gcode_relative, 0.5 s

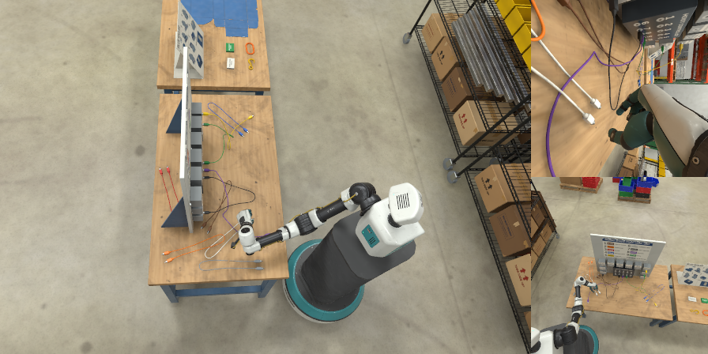R 452 -406 85, -63 -13 -77, 20 -98 0, 15, tips 15 25 124, 15 68 126, 7 43 74, -10 40 66, -21 39 60. Base. Camera 900 166 1968, -30 -36 -88, -88 45 12

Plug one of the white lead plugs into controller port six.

G91 G1 X-0.8 Y-0.1 Z-9.8 A0.0 B0.2 C0.4 S15.2
